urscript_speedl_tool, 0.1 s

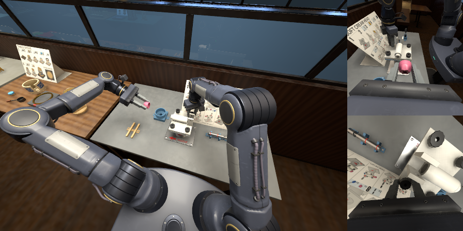R 115 572 453, 0 100 0, -94 0 -34, 36. L -150 462 430, 83 50 -24, -28 0 -96, 34. Base. Camera 743, 0 79 61, 100 0 0

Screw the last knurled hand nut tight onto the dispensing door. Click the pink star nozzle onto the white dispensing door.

speedl(in_tool([-0.002, 0.002, -0.005, -0.01, 0.00, -0.36]), a=5) # right
rq_move(159) # right
speedl(in_tool([0.000, 0.000, 0.000, 0.00, 0.00, 0.00]), a=5) # left
rq_move(201) # left
set_base([0.000, 0.000, 0.00])
